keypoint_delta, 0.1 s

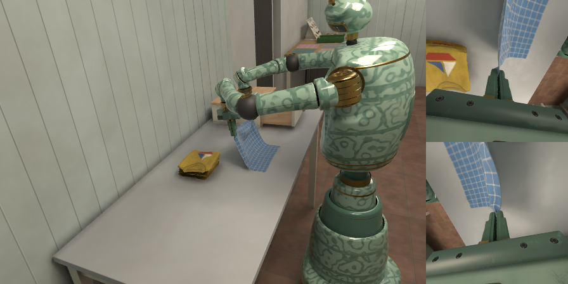R 134 609 1531, 12 99 -7, -89 14 42, 3. L 38 604 1330, 10 99 -11, 88 -14 -46, 2. Base. Camera 1558, -4 43 90, 100 9 0

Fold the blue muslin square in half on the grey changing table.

R484514507503499500495500504 L484514508503499500495500504 B500500500
